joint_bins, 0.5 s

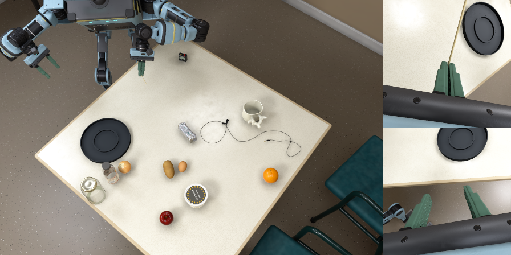R joints 110 47 -31 108 -87 99 0, 538 -225 261, 35 51 -79, 83 -56 0, 58. L joints 122 51 -62 126 -108 91 -98, 534 189 189, 56 -18 -81, 11 -95 28, 1. Torso joints 246. Base. Camera 1705 404 1680, -49 1 -87, 7 100 -3

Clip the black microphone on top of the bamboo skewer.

128 128 128 128 128 128 127 134 128 128 128 128 128 128 128 0 128 60 198 117
